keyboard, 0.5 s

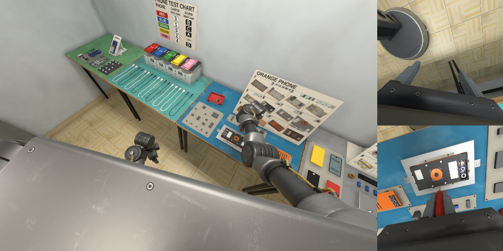R 353 741 414, 1 100 0, -81 0 58, 16. L -211 778 257, 0 100 0, -38 0 93, 94. Base. Camera 842, 0 86 51, 100 0 0

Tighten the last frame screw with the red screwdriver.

R> d7 s8 q60 x16
